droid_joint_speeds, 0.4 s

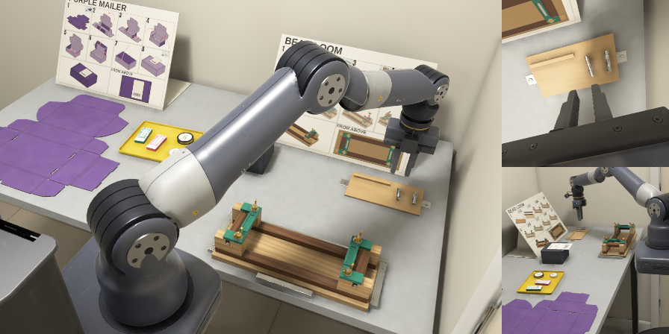R joints 34 69 35 0 77 -37, 594 -364 103, -1 1 -100, 4 -100 -1, 22. Torso joints 539. Base. Camera -317 -341 789, 72 28 -64, 38 -92 2

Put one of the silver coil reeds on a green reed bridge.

[0.01, 0.36, -0.39, 0.00, 0.05, -0.16, 0.80, 0.000, 0.000, 0.000, 0.000]
